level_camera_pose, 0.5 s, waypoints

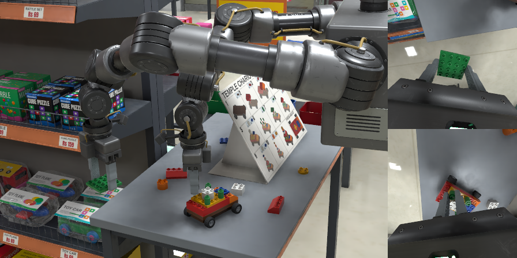R -25 700 1314, 0 100 0, 6 0 100, 14. L -247 637 1250, 0 100 0, 67 0 -74, 63. Base. Camera 788, -1 38 93, 100 4 0
R494675579500600500506500600014 L438659563500600500567500426063 B500500500

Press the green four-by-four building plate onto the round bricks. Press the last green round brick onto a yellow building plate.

R494679579500600500506500600000 L438659563500600500567500426053
